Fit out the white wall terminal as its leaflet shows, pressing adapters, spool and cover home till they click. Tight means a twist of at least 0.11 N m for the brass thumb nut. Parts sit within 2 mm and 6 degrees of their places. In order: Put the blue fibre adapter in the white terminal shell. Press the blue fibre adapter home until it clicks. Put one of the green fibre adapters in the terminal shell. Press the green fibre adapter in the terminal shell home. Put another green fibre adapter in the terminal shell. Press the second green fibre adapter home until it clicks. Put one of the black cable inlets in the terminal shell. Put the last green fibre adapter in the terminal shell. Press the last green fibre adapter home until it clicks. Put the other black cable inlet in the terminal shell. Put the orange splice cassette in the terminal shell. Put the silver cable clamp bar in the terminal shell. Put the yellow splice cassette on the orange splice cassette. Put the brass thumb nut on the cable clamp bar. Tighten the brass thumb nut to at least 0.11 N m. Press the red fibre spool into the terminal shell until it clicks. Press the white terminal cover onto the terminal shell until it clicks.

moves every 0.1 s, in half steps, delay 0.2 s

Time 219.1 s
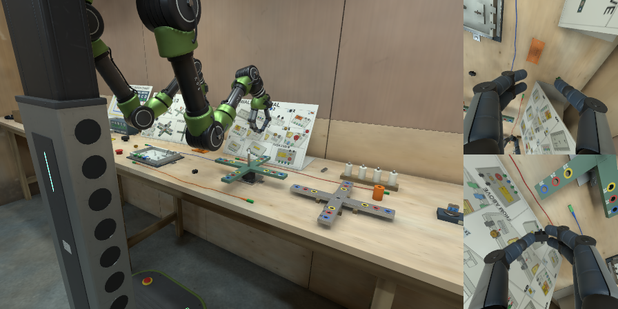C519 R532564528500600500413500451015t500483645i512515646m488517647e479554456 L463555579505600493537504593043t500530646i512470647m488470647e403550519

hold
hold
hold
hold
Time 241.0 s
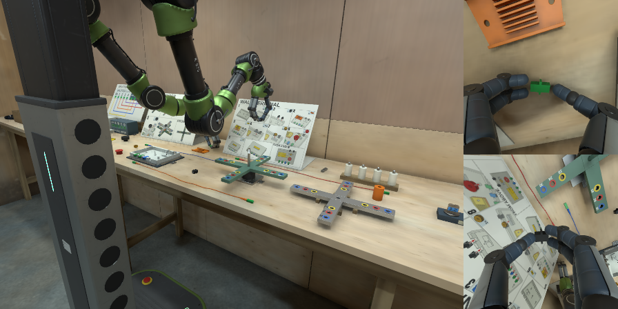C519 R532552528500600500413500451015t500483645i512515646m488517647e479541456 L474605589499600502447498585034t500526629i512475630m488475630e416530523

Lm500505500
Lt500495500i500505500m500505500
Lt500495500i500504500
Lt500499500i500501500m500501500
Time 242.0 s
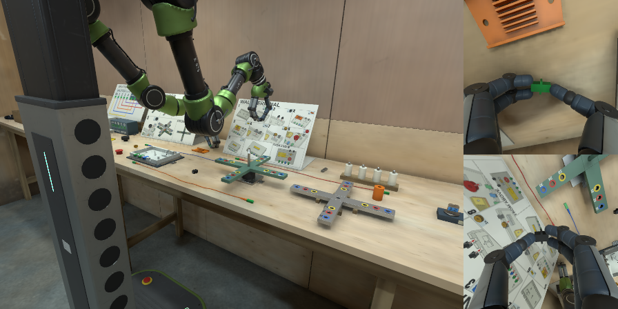C519 R532552528500600500413500451015t500483645i512515646m488517647e479541456 L474605589499600502447498585023t500521628i512481630m488482630e416530523

L499474498
L499468498
L497460500
L497452500
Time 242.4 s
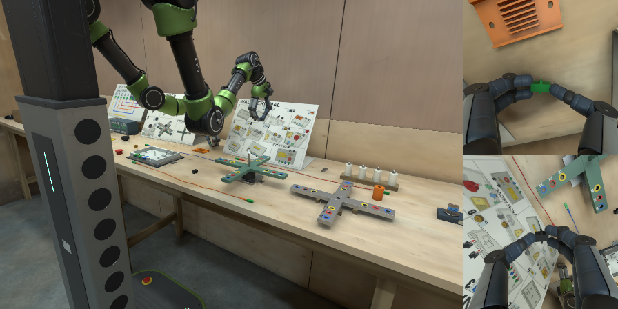C519 R532552528500600500413500451015t500483645i512515646m488517647e479541456 L474602589499600502447498585022t500521629i512481630m488482630e415530523

L497448500
L499450498
L499454498
L499468498
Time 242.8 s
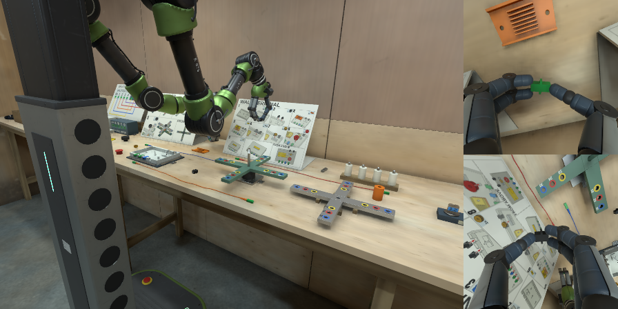C519 R532552528500600500413500451015t500483645i512515646m488517647e479541456 L474594589499600502447498585022t500521629i512481630m488482630e414531522

hold
hold
hold
hold
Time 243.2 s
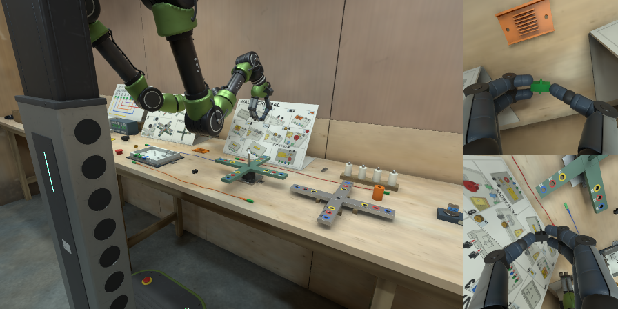C519 R532552528500600500413500451015t500483645i512515646m488517647e479541456 L474590589499600502447498585022t500521629i512481630m488482630e414531522

R483504493498496501500 L482492485497510500500
R465510485498492501500 L465484471496520501500
R444520476498486504500 L439484452493530500500
R429524469498482504500 L422484438492538499500
R417530463496480505500 L408492425492544499500
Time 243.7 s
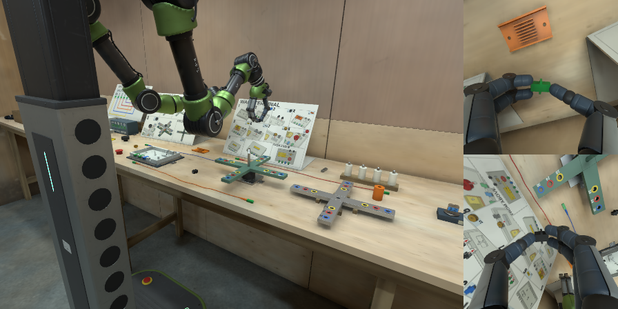C519 R529553527499600499414499448015t500483645i512515646m488517647e478542455 L471589586499600500452499588022t500521629i512481630m488482630e411533520

R412532462497480502500 L405496417494546499500
R407536458498480501500 L404500409500546500500
R404538457499480498500 L407500402504546499500
R402542451502482496500 L409500395509544499500
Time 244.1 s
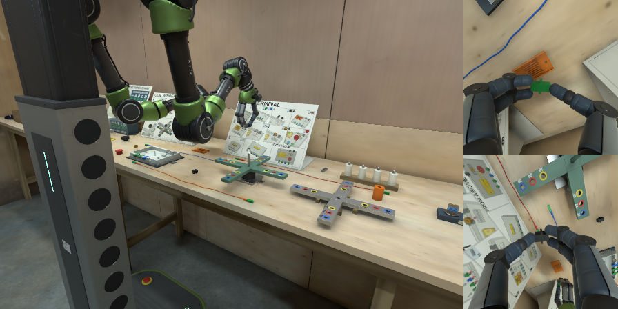C519 R514559520498600497421497438015t500483645i512515646m488517647e469545443 L455588572499600497478503598022t500521629i512481630m488482630e391544505

R400542448504482492500 L412498393509542499500
R398544445506482491500 L413498390510542498500
R396546443509480491500 L412498393509542499500
R399548444507480493500 L412496396507544500500
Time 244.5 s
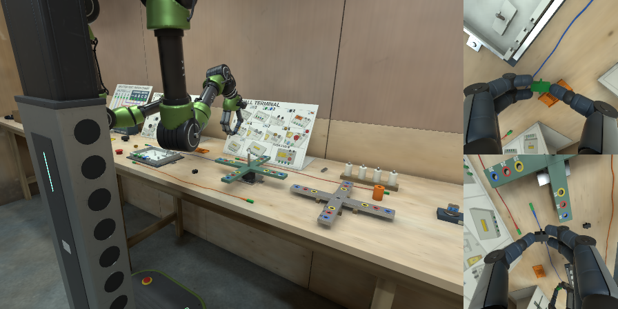C519 R500565513501600498427500431015t500483645i512515646m488517647e463547431 L442588557500600502500498600022t500521629i512481630m488482630e374547493

R403546446505478497500 L413496400504546499500
R409544454503478500500 L413498407500548500500
R415544459501478504500 L413502412498548501500
R420544463497478507500 L415514421496546501500
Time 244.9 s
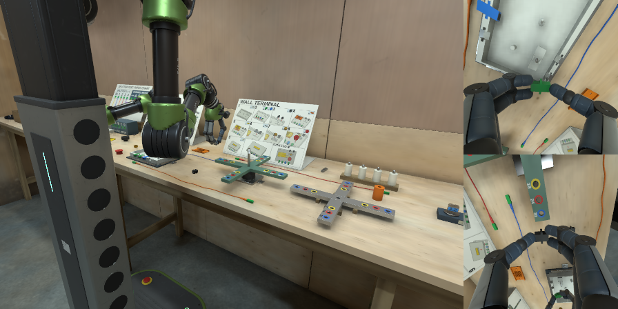C519 R482574503505600502437505422015t500483645i512515646m488517647e460544407 L426587538501600506529494596022t500521629i512481630m488482630e345542477

R428540467496478508500 L418528425496544501500
R443532474495482506500 L433538440496536501500
R459524480496486505500 L451540454497528500500
R478514489498492504500 L472530474498516501500
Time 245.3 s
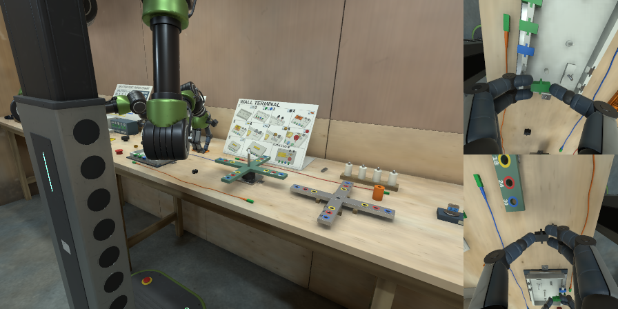C519 R470580498502600501447502415015t500483645i512515646m488517647e464542398 L413591526502600503552496585022t500521629i512481630m488482630e328532467

hold
L495506496
hold
hold
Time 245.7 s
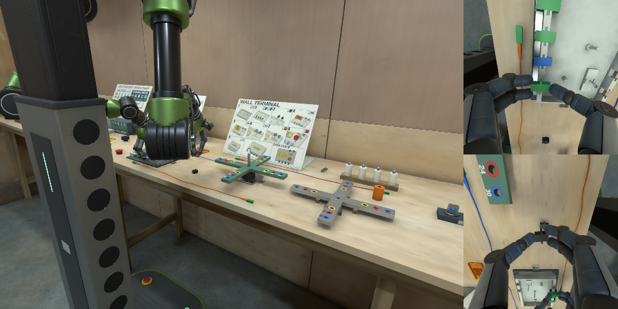C519 R467582496501600500450500413015t500483645i512515646m488517647e465541397 L409594523502600503558497582022t500521629i512481630m488482630e324529464

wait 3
L503500500
R501500502
hold
hold
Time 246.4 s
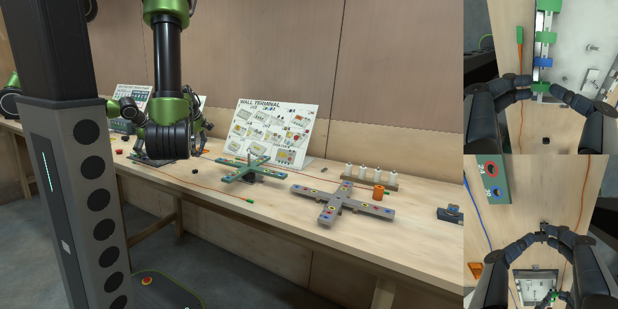C519 R467582496500600500450500413015t500483645i512515646m488517647e465541397 L409595523501600503558497582022t500521629i512481630m488482630e324529464

hold
L506510501499502498500t500497498i500502500
L508518501499504498500m500502500
L507522503
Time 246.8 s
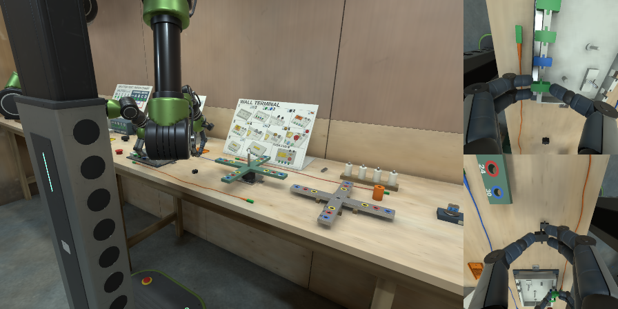C519 R467582497500600500450500413015t500483645i512515646m488517647e465541397 L409595523501600503558497582022t500521629i512481630m488482630e324529464

L504518502t500497499
L502512499i500503499
L502508499
hold
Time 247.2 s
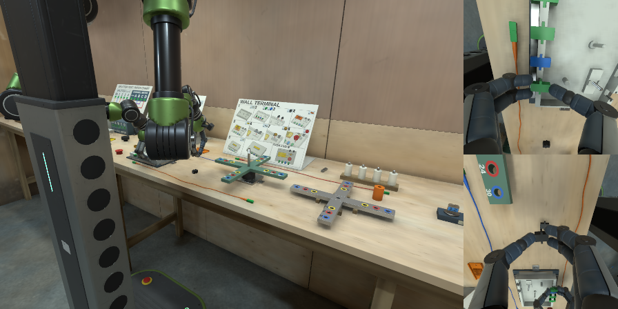C519 R467582497500600500450500413015t500483645i512515646m488517647e465541397 L410598523502600502559497581022t500520628i512481631m488482631e326530464

hold
hold
L497500500
L496498498
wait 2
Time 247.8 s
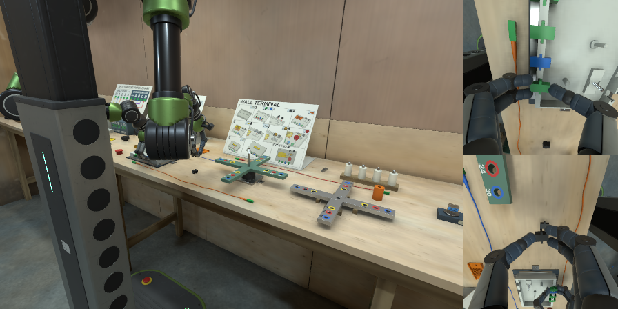C519 R467582497500600500450500413015t500483645i512515646m488517647e465541397 L410598523502600502559497581021t500520628i512481630m488482631e326530464

L499502498
L502502499
L502504499
L500506500
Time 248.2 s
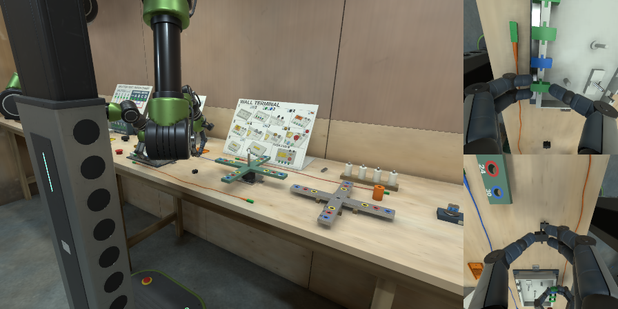C519 R467582497500600500450500413015t500483645i512515646m488517647e465541397 L410598523502600502559497581021t500520628i512481631m488482631e325530464

L499506498502496499500
L499504498503494498500
L499502498500500500500
L500502500495508503500
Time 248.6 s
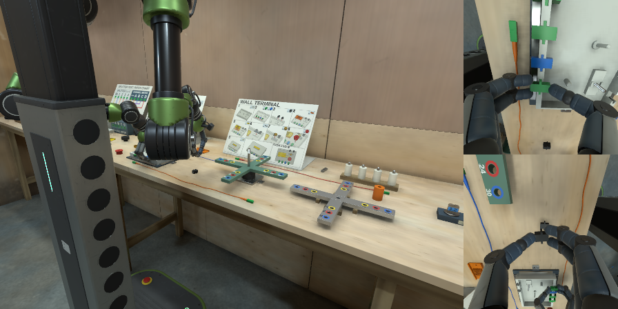C519 R467582497500600500450500413015t500483645i512515646m488517647e465541397 L410599523503600503558496581021t500520628i512481631m488482631e325529465

hold
L500502500501502502500
hold
L500502500502496499500
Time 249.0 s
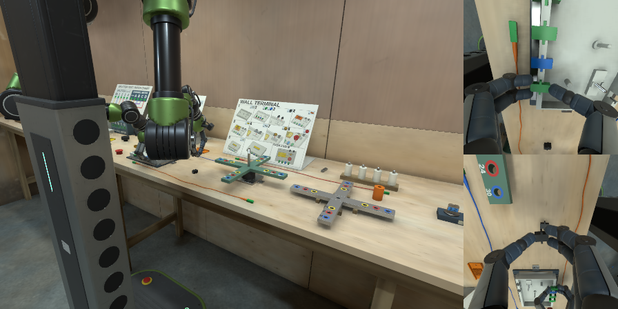C519 R467582497500600500450500413015t500483645i512515646m488517647e465541397 L410599523501600501560498580021t500520628i512481631m488482631e326530464

hold
hold
hold
hold
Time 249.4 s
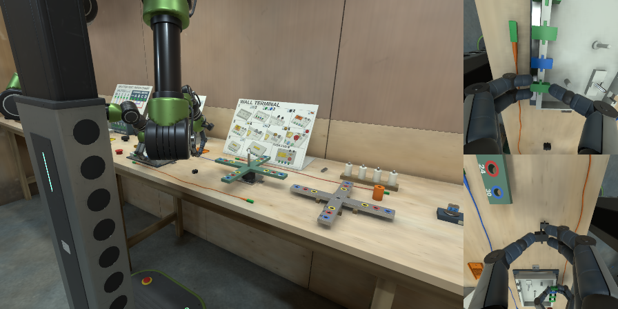C519 R467582497500600500450500413015t500483645i512515646m488517647e465541397 L410599523502600502559497581021t500520628i512481631m488482631e325530464

L499504498t500496499i500505498m500504498
L499506498t500494498i500507497m500506497
L497508500
L497510500
L497512500m500504499
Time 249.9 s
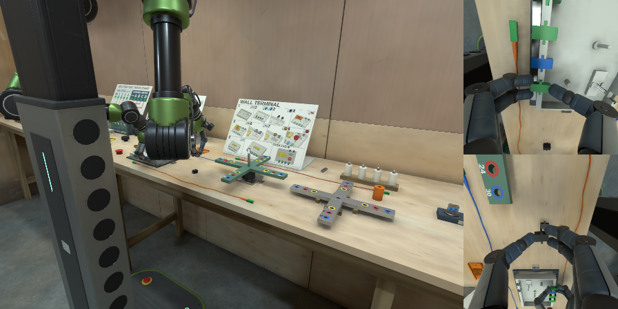C519 R467582497500600500450500413015t500483645i512515646m488517647e465541397 L410599523502600502559497581020t500519628i512482630m488483630e325530464

L496514498
L496514498
hold
L496512498
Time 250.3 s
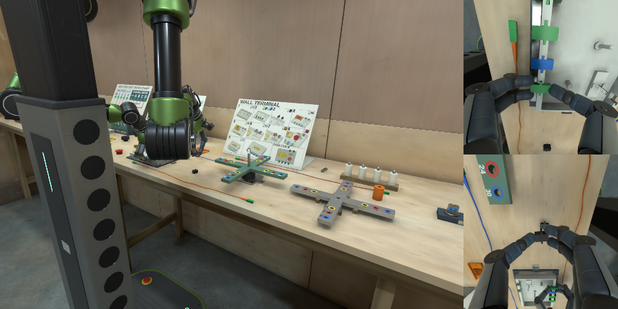C519 R467582497500600500450500413015t500483645i512515646m488517647e465541397 L410600523502600502559497581019t500519628i512482629m488484629e325530464

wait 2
L499504498
L500500500
L500498500
hold
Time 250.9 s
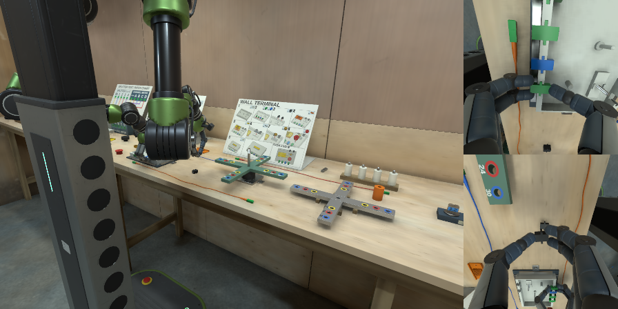C519 R467582497500600500450500413015t500483645i512515646m488517647e465541397 L410600523502600502559497581019t500519628i512483629m488484629e325530464

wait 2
L502502499t500497499i500503499m500502500
Lt500500499i500501500m500501500
Lt500502500i500499500m500499500
Lt500503500i500497500m500497500
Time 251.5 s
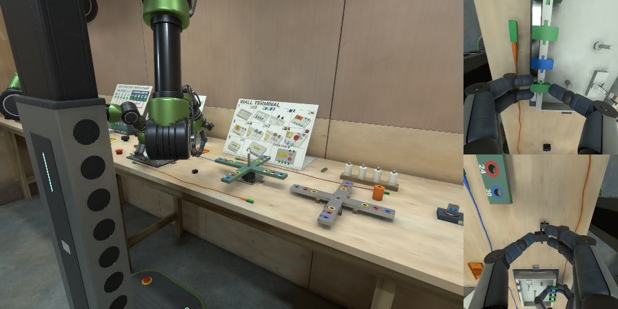C519 R467582497500600500450500413015t500483645i512515646m488517647e465541397 L410600523502600502559497581021t500520628i512482630m488483630e325530465

Lt500504500i500496500m500496500
Lt500506500i500493500m500491500
Li500494500m500492500
Lt500503501m500494501
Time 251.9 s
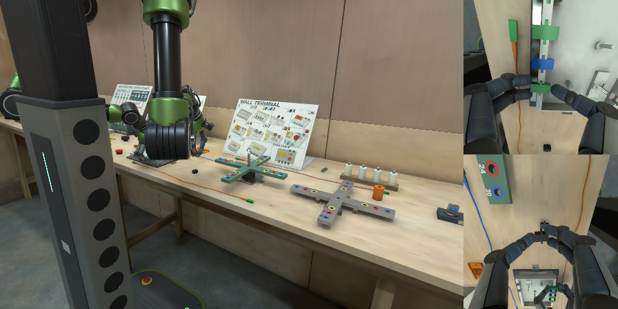C519 R467582497500600500450500413015t500483645i512515646m488517647e465541397 L410600523502600502559497581027t500524628i512479630m488480630e325530465

Lm500498501
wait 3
L500494500
L500488500
L499480498
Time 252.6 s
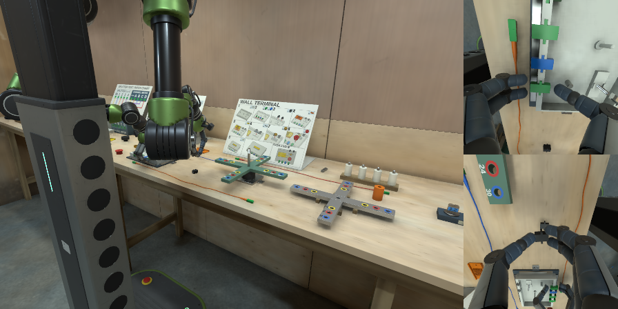C519 R467582497500600500450500413015t500483645i512515646m488517647e465541397 L410600523502600502559497581037t500528629i512473630m488474631e325530465

L499476498
L502476499
hold
hold
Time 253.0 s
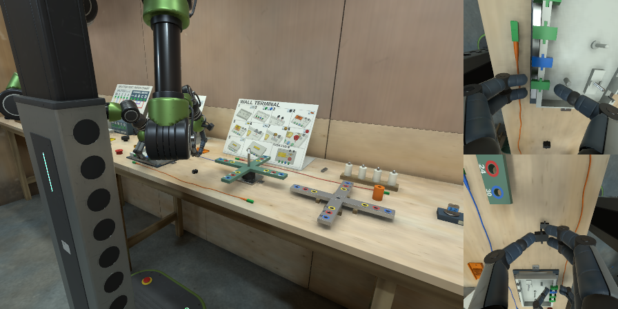C519 R467582497500600500450500413015t500483645i512515646m488517647e465541397 L410597523502600502559497581037t500528629i512473630m488474631e325530465

L500498500
hold
hold
L481498479
L466498463
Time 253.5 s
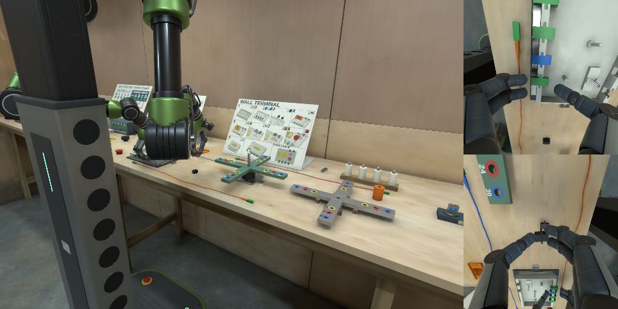C519 R467582497500600500450500413015t500483645i512515646m488517647e465541397 L410596523502600502559497581037t500528629i512473630m488474631e325530465

L467504464
L479510478
L491514491
L497514495
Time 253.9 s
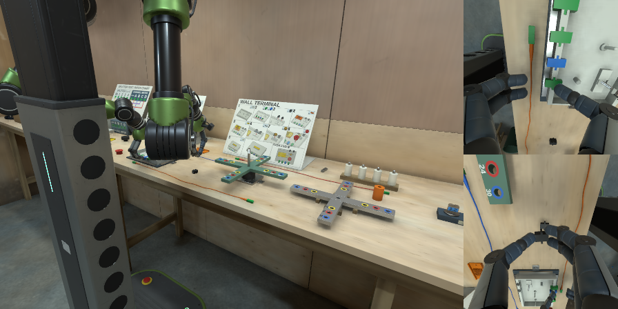C519 R467582497500600500450500413015t500483645i512515646m488517647e465541397 L406596518502600502559497581037t500528629i512473630m488474631e319526466

L500514497
L498518497
L497522495
L497524495t500501502
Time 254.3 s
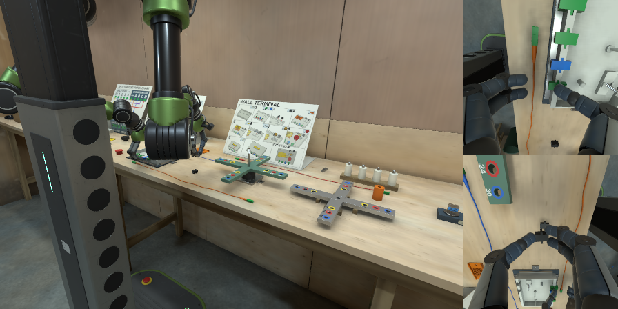C519 R467582497500600500450500413015t500483645i512515646m488517647e465541397 L406597518503600503559496581036t500527628i512473630m488474631e317525467

hold
hold
R500500500 Lt500501503
hold
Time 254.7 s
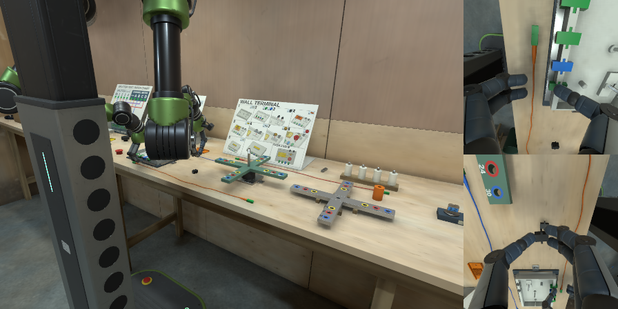C519 R467582497500600500450500413015t500483645i512515646m488517647e465541397 L406599517503600503559495581036t500527628i512473630m488474631e317525467

Lt500502504
hold
L498508497
L499498498t500503504
L500484500
L501472502
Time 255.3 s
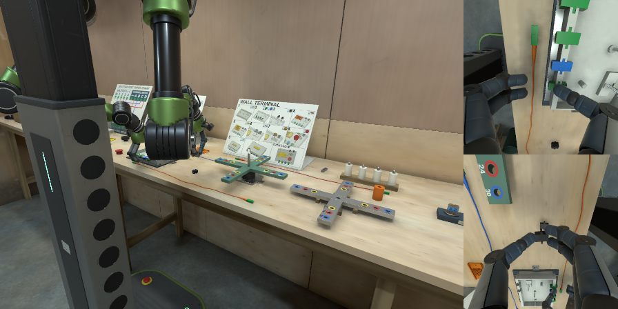C519 R467582497500600500450500413015t500483645i512515646m488517647e465541397 L406599517503600504559495581036t500527629i512473630m488474631e317525467

L503460500
L502450499t500499498
R500496500 L501446512501494504500t500507502i500491505m500491505
R500492500 L501446533504480509500
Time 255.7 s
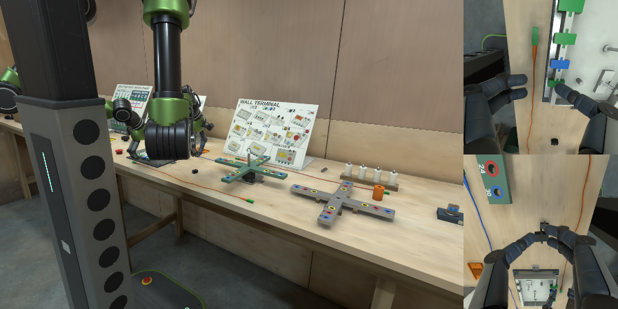C519 R467582497500600500450500413015t500483645i512515646m488517647e465542397 L405595517502600502559497581039t500529632i512473630m488474631e317525466

R500488500 L502450555505468514500
R500488500 L503452567505460518500
R500486500 L503454571505458521500
R500486500 L502454572505458521500
